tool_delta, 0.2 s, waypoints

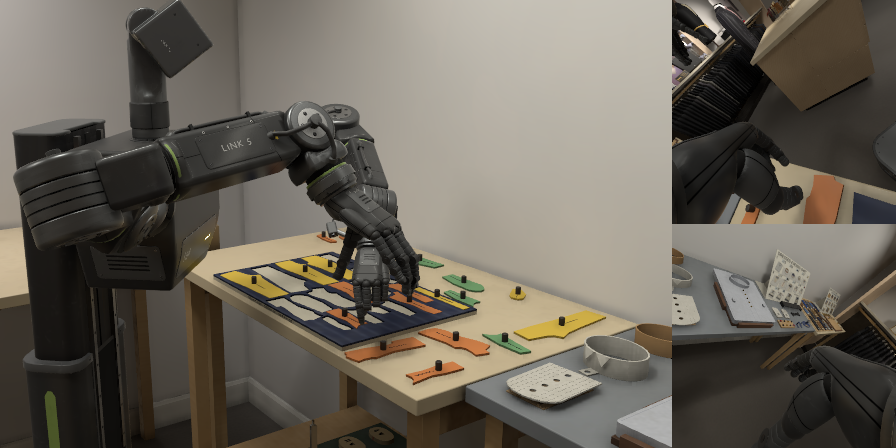R 48 310 971, 0 100 1, 91 0 -42, 81, tips 13 -10 103, 18 89 104, 3 90 105, -11 90 102, -24 88 86. L 45 496 1340, 0 100 0, 11 0 99, 16, tips 12 -19 104, 13 -59 105, 6 -36 62, -8 -34 55, -18 -33 50. Base. Camera 1432, 0 24 97, 100 0 0

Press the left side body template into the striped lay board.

R500500500500500500500t500500500 L500500500500500500500t500501500i500500500m500500500r500500500l500500500 B498499459
